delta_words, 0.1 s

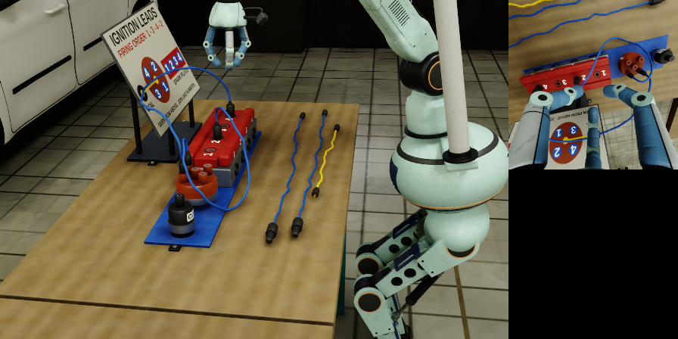R -80 457 1624, -5 100 -4, -80 -7 -60, 36, tips 0 -26 146, 22 13 146, -23 13 146. Base. Camera 770, -1 42 91, 100 3 0

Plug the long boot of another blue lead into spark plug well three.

R right 11 up 1 near 29 tipaway 1 cw 11 tipright 3 open 1t500500500i500500500m499499500
